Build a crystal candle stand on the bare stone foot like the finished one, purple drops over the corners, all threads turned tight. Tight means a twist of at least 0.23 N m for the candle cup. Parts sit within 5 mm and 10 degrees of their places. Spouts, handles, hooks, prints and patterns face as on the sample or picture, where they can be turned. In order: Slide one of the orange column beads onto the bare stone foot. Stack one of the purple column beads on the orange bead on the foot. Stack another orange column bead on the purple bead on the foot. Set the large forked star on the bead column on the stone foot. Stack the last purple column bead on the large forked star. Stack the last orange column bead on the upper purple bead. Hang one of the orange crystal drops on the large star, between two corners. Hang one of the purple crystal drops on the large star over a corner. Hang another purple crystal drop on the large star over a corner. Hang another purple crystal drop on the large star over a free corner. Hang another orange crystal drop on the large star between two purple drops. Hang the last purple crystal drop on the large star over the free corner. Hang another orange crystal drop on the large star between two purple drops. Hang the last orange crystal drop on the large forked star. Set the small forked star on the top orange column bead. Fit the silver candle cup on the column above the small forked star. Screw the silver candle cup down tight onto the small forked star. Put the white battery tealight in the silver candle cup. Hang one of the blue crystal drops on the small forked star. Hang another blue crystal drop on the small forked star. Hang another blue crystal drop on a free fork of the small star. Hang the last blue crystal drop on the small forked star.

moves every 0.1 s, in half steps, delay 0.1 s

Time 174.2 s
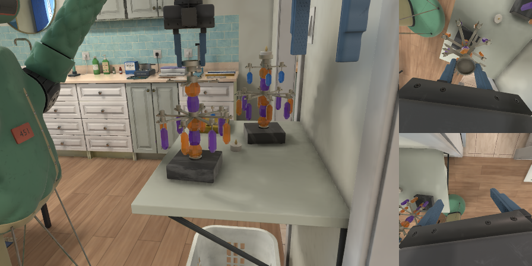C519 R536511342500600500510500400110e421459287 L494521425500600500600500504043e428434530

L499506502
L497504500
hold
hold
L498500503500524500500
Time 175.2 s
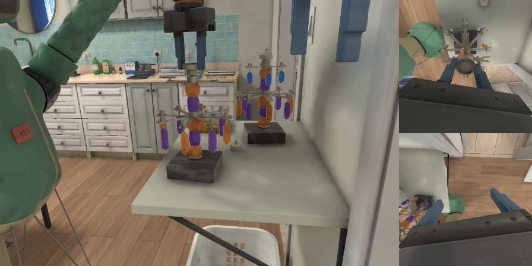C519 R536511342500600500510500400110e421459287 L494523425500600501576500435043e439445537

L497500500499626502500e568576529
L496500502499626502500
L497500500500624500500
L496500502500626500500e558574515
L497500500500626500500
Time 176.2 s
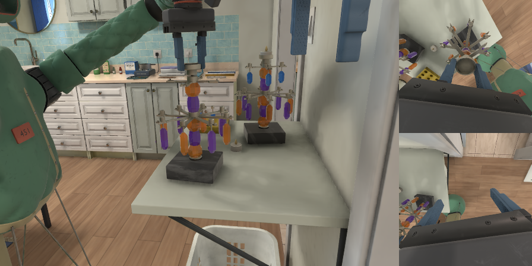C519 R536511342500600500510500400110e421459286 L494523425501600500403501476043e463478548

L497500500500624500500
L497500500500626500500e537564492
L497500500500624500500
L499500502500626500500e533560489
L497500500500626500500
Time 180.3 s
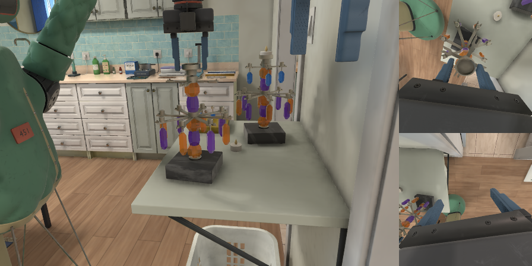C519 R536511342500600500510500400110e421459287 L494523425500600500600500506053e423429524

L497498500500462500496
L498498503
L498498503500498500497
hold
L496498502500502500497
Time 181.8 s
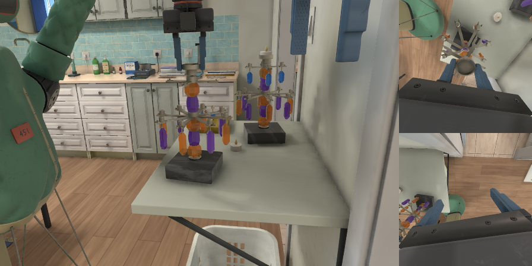C519 R536511342500600500510500400110e421458287 L494523425501600500599499489044e422428523

L499498502500618500500
L497498500500620500500e572570544
L497498500500616500500
L497498500500618500500
L496498502500618500500e565570529
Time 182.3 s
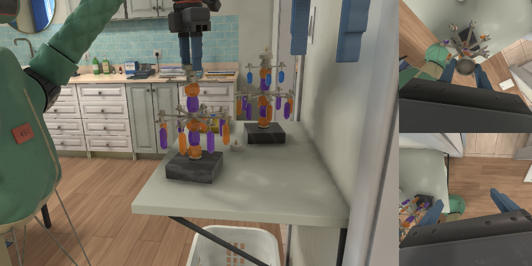C519 R536511342500600500510500400110e421459287 L494523425501600501540500408044e438444537

L496500502499616502500
L496500502499618502500e559570520
L497500500500618500500
L497500500500616500500
L497500500500616500500e550568509
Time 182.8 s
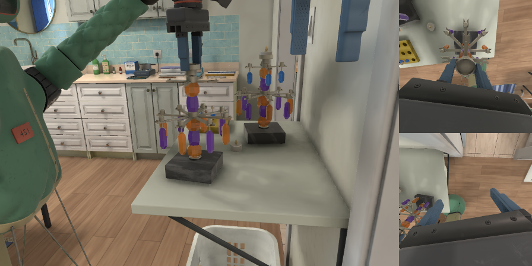C519 R536511342500600500510500400110e421459286 L494523425501600500433501426044e453463545

L497500500500616500500
L497500500500618500500e545564503
L496500502500616500500
L497500500500618500500e541564497
L497500500502618501500
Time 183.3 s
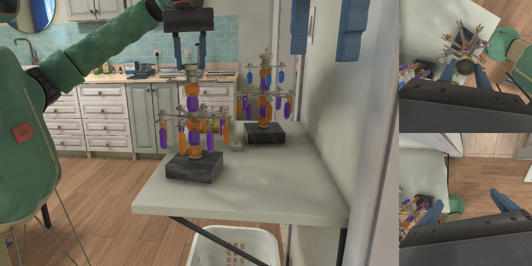C519 R536511342500600500510500400110e421459286 L494523425501600500402501520044e462478548

L497500500502616501500e537562492
L497500500500620500500
L497500500500620500500e533560492
L497500500500620500500
L497500500500616500500e531556488
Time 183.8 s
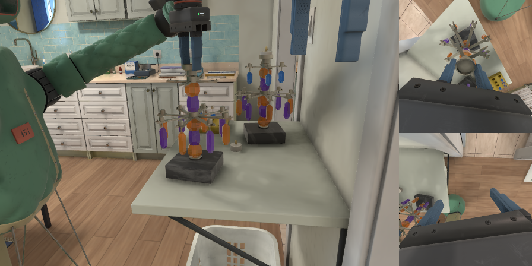C519 R536511342500600500510500400110e421459286 L494523425501600500467500594044e470491547

L497502500500618500500
L496502499500618500500e528554485
L496502499500618500500
L496500499502620501500
L496500499502616501500e520546485
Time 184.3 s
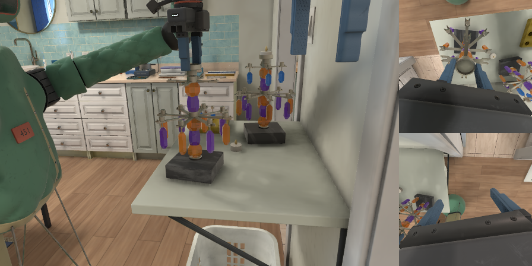C519 R536511342500600500510500400110e421458286 L494523425501600500556500583044e474501545

L496500499500596500500e505508493
L496500499500570500510e498494499
L496500499500538500509
hold
hold
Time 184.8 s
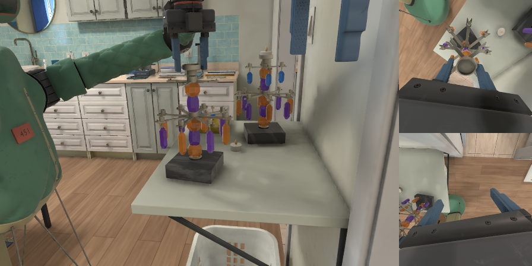C519 R536511342500600500510500400110e421459286 L494523425500600500594500533053e476504544

hold
hold
L498496503500478500500
L500496503500450500500e493482503
L500496503500418500500
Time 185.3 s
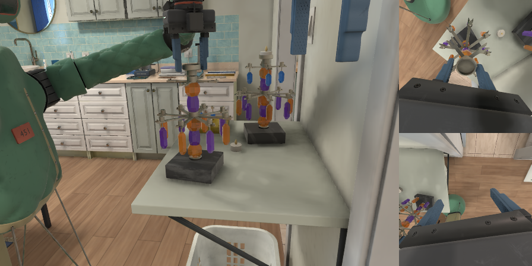C519 R536511342500600500510500400110e421459286 L494523425500600500591500542053e476504544

L499496502498396499500
L496496502498384499500e483460503
L498498503500384500500
L497498500500382500500e480454500
L497498500500380500500
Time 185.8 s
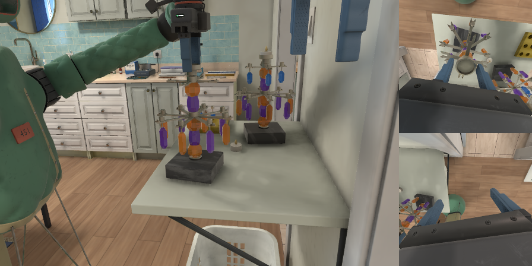C519 R536511342500600500510500400110e421459286 L494523425500600500510500600053e470491547

L497496500498380499500e478454499
L498496503498384499500
L498496503498382499500e476454495
L498496503498384499500
L499496502498382499500e473450490
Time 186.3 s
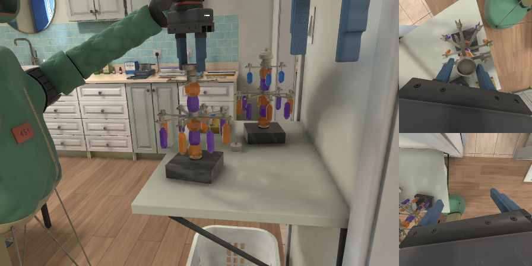C519 R536511342500600500510500400110e421459286 L494523425501600500419500558053e462477547

L497496500497382500500
L496496502499384502500e472450485
L498496503500382500500
L498496503500382500500e468446480
L497498500498384499500
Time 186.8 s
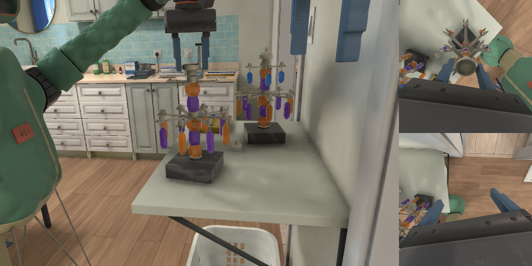C519 R536511342500600500510500400110e421459286 L494523425500600500405500468053e454465546

L497498500498384499500e465446473
L497498500500382500500
L498496503500380500500e460442464
L498496503500380500500
L496496502500382500500
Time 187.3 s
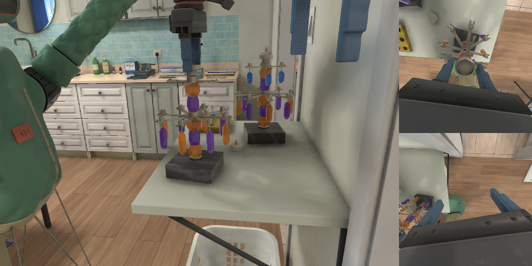C519 R536511342500600500510500400110e421459286 L494523425500600500490500400053e440446538

L496496502500382500500e454444450
L499496502498384499500
L499496502500384497500
L498498503500382500500e450448432
L496498502500384500500
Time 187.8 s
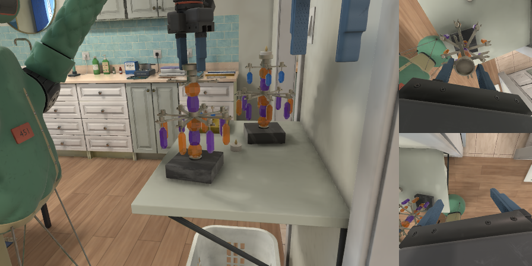C519 R536511342500600500510500400110e421459287 L494523425500600500581500442053e425431526

L497496500500384500500
L499496502500388500500
L498496503500404500500e476480448
L498498503498430499497e495494472
L499498504500462500496
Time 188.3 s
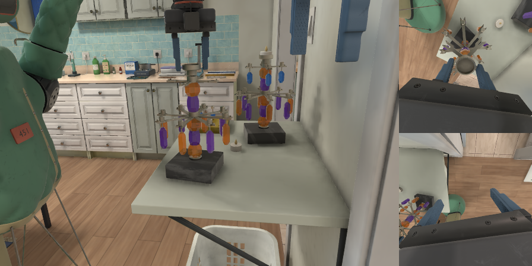C519 R536511342500600500510500400110e421459287 L494523425500600500597500525053e413422513

L499498504500486500500
L497498500500498500497
hold
L497496500500500500497
hold
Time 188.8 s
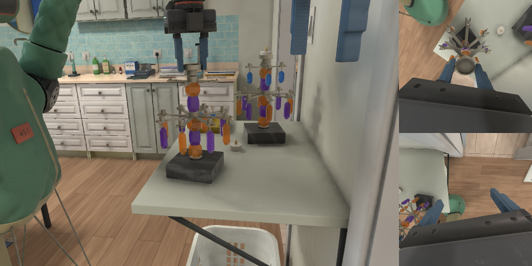C519 R536511342500600500510500400110e421458287 L494523425500600500595500532044e412421511

hold
L496496502500506500500
L496496502500524500500
L496496502500548500500
L498496503500580500500
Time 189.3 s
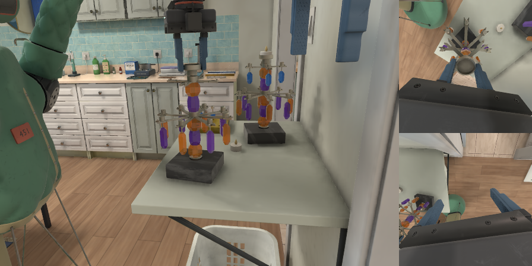C519 R536511342500600500510500400110e421458287 L494523425500600500599500516044e415423515

L498498503500604500500
L498498503500616500500
L499498502500616500500
L497498500500616500500
L497498500500616500500e573568545
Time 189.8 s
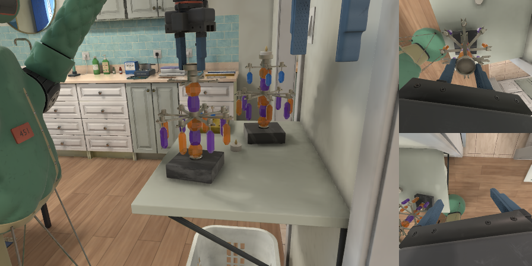C519 R536511342500600500510500400110e421458287 L494523425500600501575500434044e428434529

L497500500500618500500
L497500500499616502500e567570533
L497500500499616502500
L497500500500620500500
L498500499498618499500e559572520
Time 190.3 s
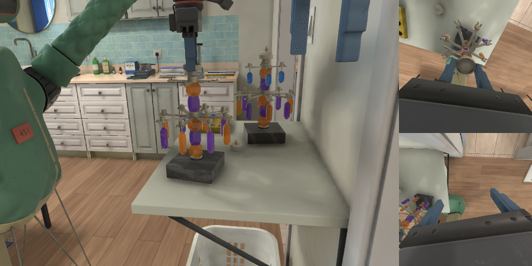C519 R536511342500600500510500400110e421459286 L494523426501600501471501404044e446453542

L497500500500616500500
L496500499500618500500e553568511
L496500499499618502500
L496500499499618502500e550568506
L497500500500616500500
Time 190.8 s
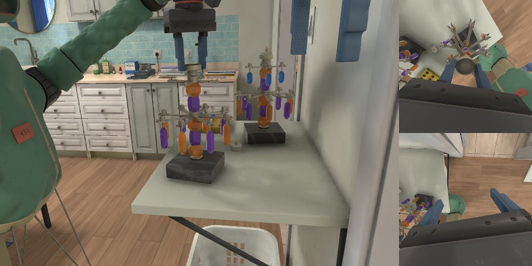C519 R536511342500600500510500400110e421459286 L494523425501600500403501477044e457468546

L496500499500618500500
L496500499500616500500e541564497
L496500499502616501500
L496500502502618501500e537560492
L496500502502616501500
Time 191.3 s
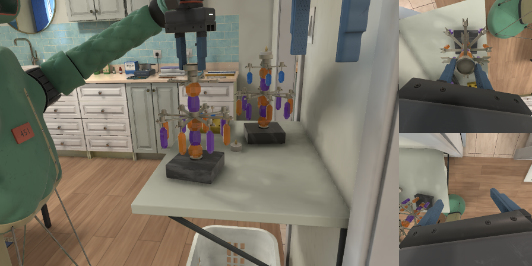C519 R536511342500600500510500400110e421459286 L494523425501600500431500572044e465483547

L496500502500618500500e535562493
L496500499500618500497
L496500499500620500509e531558488
L496500499502616501500
L496500502502616501500e528554485
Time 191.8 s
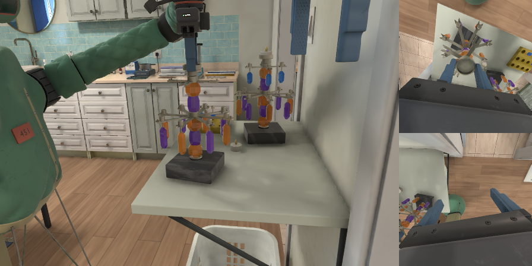C519 R536511342500600500510500400110e421459286 L494523425501600500527500596043e472496546

L496500502500618500500
L497500500500614500500e521546488
L496500499500594500500e506510492
L497500500500570500510e498492496
L497498500500540500500
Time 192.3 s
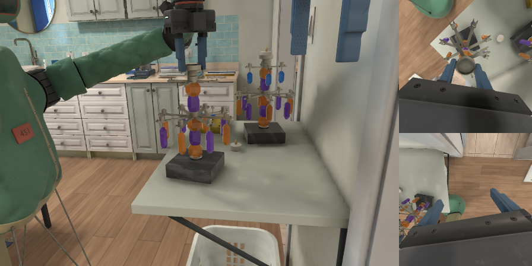C519 R536511342500600500510500400110e421459286 L494523425500600500589500545052e475502545

hold
hold
hold
hold
L498498503500476500500
L499498502500450500500
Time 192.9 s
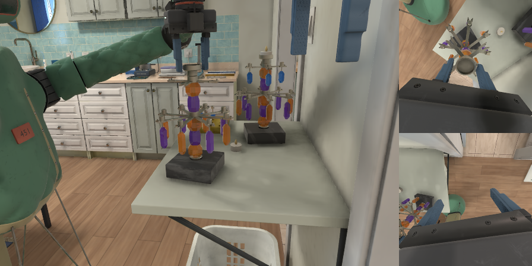C519 R536511342500600500510500400110e421459286 L494523425500600500594500534053e474501545

L499496502500418500500e489472502
L499496502500396500500
L498496503498384499500e480456503
L496498502498382499500
L496496502498382499500e480456500
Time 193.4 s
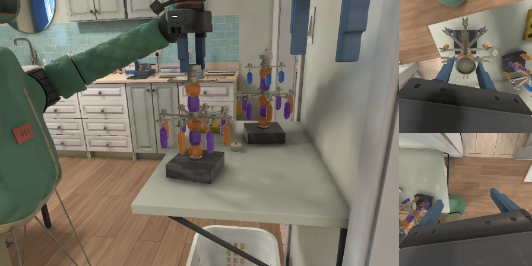C519 R536511342500600500510500400110e421459286 L495523425500600500537500593053e469490547

L497496500500384500500
L499496502500380500500e477452494
L499498502498382499500
L498496503498382499500e475452494
L496498502497384500500
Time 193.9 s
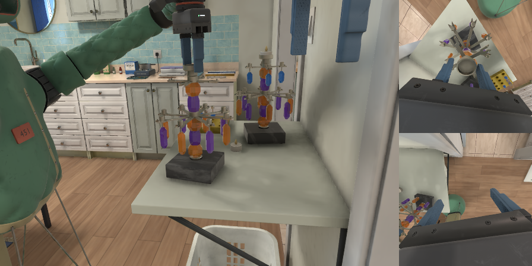C519 R536511342500600500510500400110e421459286 L495523425501600500447500585053e463479547

L496496502497380500500e472448487
L496498502500382500500
L499496502500382500500e468446480
L499496502498384499500
L498496503498382499500e465446477
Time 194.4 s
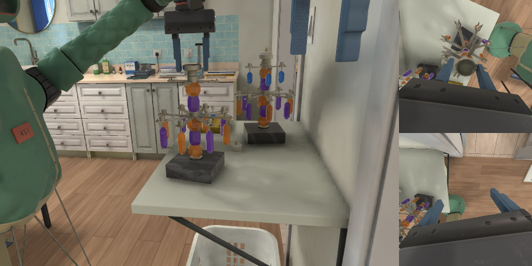C519 R536511342500600500510500400110e421459286 L495524425500600500400500498053e455465545

L496496502500382500500
L496496502500382500500e463444466
L499496502498382499500
L499496502498382499500e459444461
L496498502500384500500
